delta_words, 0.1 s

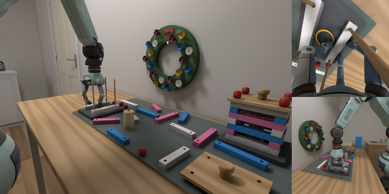R -247 234 779, 0 100 -3, -71 2 70, 46, tips 0 -31 146, 26 16 147, -26 15 146. Base. Camera 283, 0 25 97, 100 -1 0

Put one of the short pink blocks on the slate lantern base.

R up 35 near 1 open 1t500500500i500500500m500501500 B500500500
